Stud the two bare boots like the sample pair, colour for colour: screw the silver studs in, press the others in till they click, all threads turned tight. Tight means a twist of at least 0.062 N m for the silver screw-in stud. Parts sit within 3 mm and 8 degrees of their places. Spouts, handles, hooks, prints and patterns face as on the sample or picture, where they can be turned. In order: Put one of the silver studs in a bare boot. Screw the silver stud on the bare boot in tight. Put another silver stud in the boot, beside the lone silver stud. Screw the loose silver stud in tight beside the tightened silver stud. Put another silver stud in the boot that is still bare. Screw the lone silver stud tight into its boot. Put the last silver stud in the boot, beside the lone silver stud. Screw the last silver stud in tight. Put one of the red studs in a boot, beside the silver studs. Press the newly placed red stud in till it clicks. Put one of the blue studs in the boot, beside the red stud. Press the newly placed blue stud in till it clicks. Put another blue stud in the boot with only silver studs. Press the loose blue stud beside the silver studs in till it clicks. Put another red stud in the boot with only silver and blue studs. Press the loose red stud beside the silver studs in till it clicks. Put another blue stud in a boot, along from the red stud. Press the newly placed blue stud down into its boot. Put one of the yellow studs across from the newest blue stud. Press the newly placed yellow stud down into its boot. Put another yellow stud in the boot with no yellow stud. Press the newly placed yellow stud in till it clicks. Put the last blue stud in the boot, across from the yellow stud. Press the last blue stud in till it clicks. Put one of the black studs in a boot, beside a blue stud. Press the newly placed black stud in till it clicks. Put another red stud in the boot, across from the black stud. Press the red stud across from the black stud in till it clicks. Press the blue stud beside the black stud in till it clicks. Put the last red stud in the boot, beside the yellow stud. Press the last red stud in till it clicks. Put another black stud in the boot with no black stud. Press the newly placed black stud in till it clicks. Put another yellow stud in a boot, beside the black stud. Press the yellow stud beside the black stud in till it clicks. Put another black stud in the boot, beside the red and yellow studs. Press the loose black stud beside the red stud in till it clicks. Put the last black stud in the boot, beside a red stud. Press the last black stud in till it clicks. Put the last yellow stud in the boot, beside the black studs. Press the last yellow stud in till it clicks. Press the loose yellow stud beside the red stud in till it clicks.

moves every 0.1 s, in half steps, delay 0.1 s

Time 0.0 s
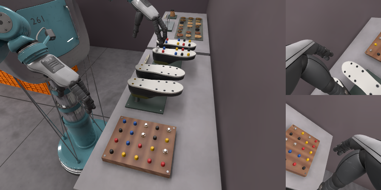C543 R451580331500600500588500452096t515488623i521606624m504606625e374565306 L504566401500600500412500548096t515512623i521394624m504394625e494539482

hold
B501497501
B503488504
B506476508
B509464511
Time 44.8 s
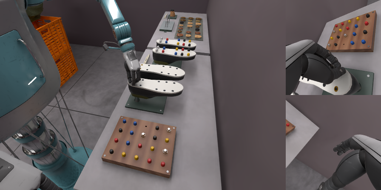C543 R451587273500600500594500466096t515488623i521606624m504606625e379579244 L487617399500600500450500587000t529459622i525440626m505452621e442530471

L495502497501554503500
L495502497501558503500e520516484
L496502495499560502500t489488495i495512496m501500500
L496502495499568502500e526524477
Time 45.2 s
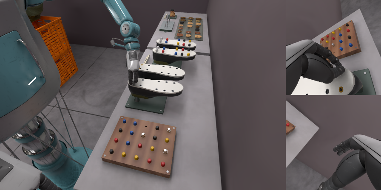C543 R451587273500600500594500466096t515488623i521606624m504606625e379579244 L487617399500600500486500599000t529456621i526441626m505453621e446530468

L495502497502590501500
L495502497500604500500
L494502499500602500500
L496500500500584500500e546508448
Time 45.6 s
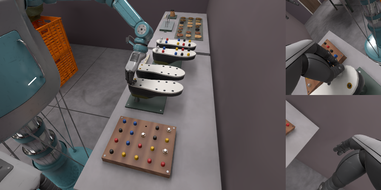C543 R451587273500600500594500466096t515488623i521606624m504606625e379579244 L487617398500600500555500584000t530451620i524440626m505458617e456536458

L497500501500548500500
Lt488494498i498514495
hold
hold
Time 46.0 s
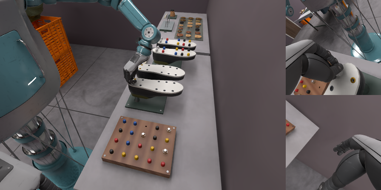C543 R451587273500600500594500466096t515488623i521606624m504606625e379579244 L486617398500600499571500570000t529450619i524442626m505459617e460536454

L499500502t491494498m501493505
Lt490498500i498510497m501490506
Lt489510503i499501499m502483508
Lt487521504i500493499m502477508
Lt487524505i500491499
Lt485527505i500492499m501475509
Lt486519502i500496500m501473508
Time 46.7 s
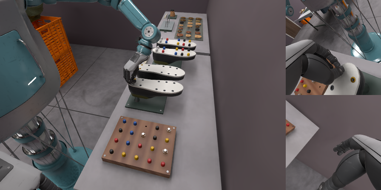C543 R451587273500600500594500466096t515488623i521606624m504606625e379579244 L487616398501600499571500570004t524462622i524437625m506451619e460536454

L495504502502500501500t496505501m500476507
Lt500498500m500477506
L501492498t503495500m500500501
L501476498m500509499
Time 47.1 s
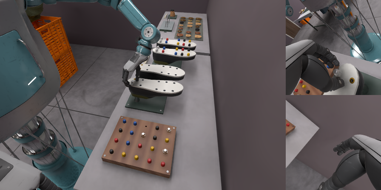C543 R451587273500600500594500466096t515488623i521606624m504606625e379579244 L486617399500600500571500570034t513477625i524433625m506423627e460536454

L502464488t501498500m500511498
L506462472
L512476443500482500500
L517498416500458500500
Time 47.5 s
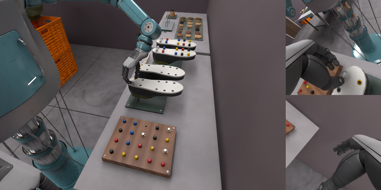C543 R451587273500600500594500466096t515488623i521606624m504606625e379579244 L487611396500600500571500570026t515473624i524433625m506432625e460534454

L520518399500436500500e519506474
L522532396500420500500e516508474
L519538408498420499500e516506474
L515538424498428499500e518496471
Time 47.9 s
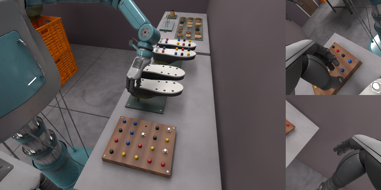C543 R451587273500600500594500466096t515488623i521606624m504606625e379579244 L491613377500600501537499593026t515473624i524433625m506433625e464535448

L514536435498434499500e525484461
L512532443498442499500e528478452
L509530453498452499500e525484452
L507526458498460499500e516506461
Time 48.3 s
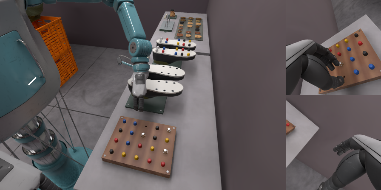C543 R451587273500600500594500466096t515488623i521606624m504606625e379579244 L495621361500600501485499599026t515473624i524433625m506433625e471532438

L504528459500462500500e503542477
L507530456500460500500e490572488
L514546448498450499500e483600477
L517560443499444497500
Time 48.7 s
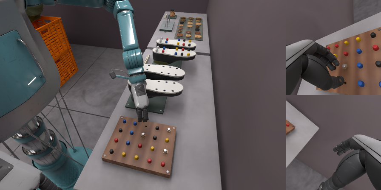C543 R451587273500600500594500466096t515488623i521606624m504606625e379579244 L496627353499600501462499593026t515473624i524433625m506433625e471540434

L513562455499462497500
L507554474499484497500
L504542493
L500532500500500500500
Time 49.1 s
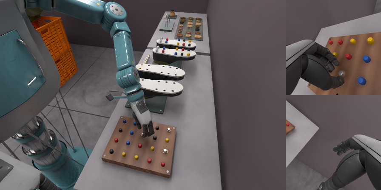C543 R451587273500600500594500466096t515488623i521606624m504606625e379579244 L498639344500600500439500579026t515473624i524433625m506433625e468556426

L499518502
hold
hold
hold
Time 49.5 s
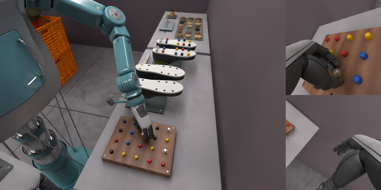C543 R451587273500600500594500466096t515488623i521606624m504606625e379579244 L498643344500600500439500579026t515473624i524433625m506433625e467559424

L503502499t500496500i500504500m500505500
L503504499
Lt500496500i500504500m500505500
L500502500t500496500i500504500m500505500
Lt500495500i500504500m500505500
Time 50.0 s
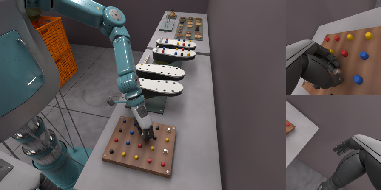C543 R451587273500600500594500466096t515488623i521606624m504606625e379579244 L498643344500600500439500579017t515470624i524437625m506438625e467559424

Lt500495500i500504500m500505500
Lt500497500i500505500m500505500
Lt500497499i499500500m500501499
Lt501492497i499502499m500502498
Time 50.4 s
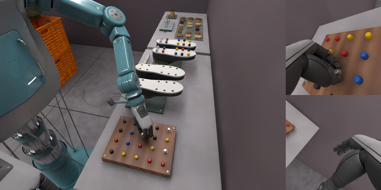C543 R451587273500600500594500466096t515488623i521606624m504606625e379579244 L498643344500600500439500579011t515468625i524441626m506443626e467559424

Lt501487496i499504498m500504497
Lt501485496i499506498m500506498
L500500500t501487496m500506498
L500496500
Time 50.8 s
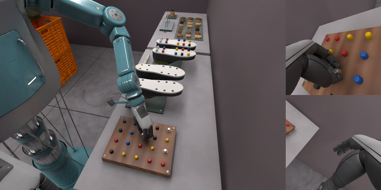C543 R451587273500600500594500466096t515488623i521606624m504606625e379579244 L498643344500600500439500579009t515466624i524440625m507443625e467559424

L500494500m499506497
L500490500i499507498
L500488500
hold
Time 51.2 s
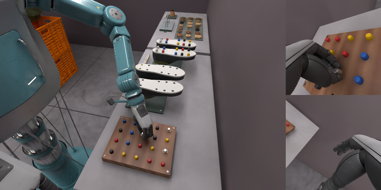C543 R451587273500600500594500466096t515488623i521606624m504606625e379579244 L498642344500600500439500579009t515465624i524440625m506443625e467559425

hold
hold
L501488503500478500500
L498472508500454500500
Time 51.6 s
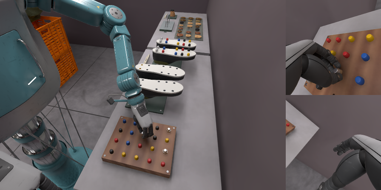C543 R451587273500600500594500466096t515488623i521606624m504606625e379579244 L498641344500600500438500578009t515465624i524440625m506443625e467558425

L497452523500438500500e488512523
L496438541500430500500e492500528
L493430560500422500500e493496530
L490430574500414500500e492496528
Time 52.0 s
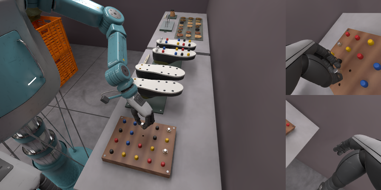C543 R451587273500600500594500466096t515488623i521606624m504606625e379579244 L498630350500600500409500543009t515465624i524440625m506443625e465560429

L487436584502410501500e491498520
L487442588502406501500e493500512
L485448592502404501500e495502509
L486454594502404501500e494504508
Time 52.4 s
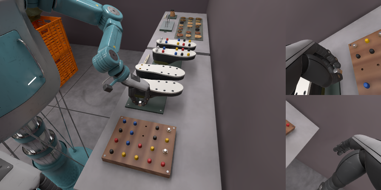C543 R451587273500600500594500466096t515488623i521606624m504606625e379579244 L494616370500600499405500469009t515465624i524440625m506443625e462560435

L487460593504408502500e495500509
L487468588504414502500e516460513
L485476592502416501500e528420524
L487482600502414501500e519416533
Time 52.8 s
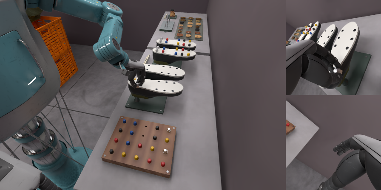C543 R451587273500600500594500466096t515488623i521606624m504606625e379579244 L492608389501600499442500419009t515465624i524440625m506443625e464552439

L486496594501416503500e503446533
L486512581501422503500e492478528
L490522556501430503500e492498514
L497524530501438503500e498508499
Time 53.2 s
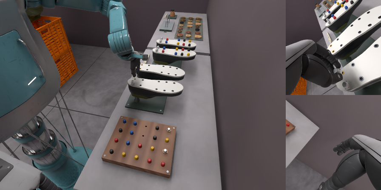C543 R451587273500600500594500466096t515488623i521606624m504606625e379579244 L489609405501600500489500401009t515465624i524440625m506443625e464545445

L499516511502460501500
L499508502500484500500i498508497m500505498
L500502500500496500500
hold
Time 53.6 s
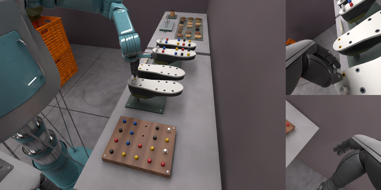C543 R451587273500600500594500466096t515488623i521606624m504606625e379579244 L489612407500600500513500401009t515465624i524440625m506443625e464547444

hold
L500510500
L497520501
L497522501
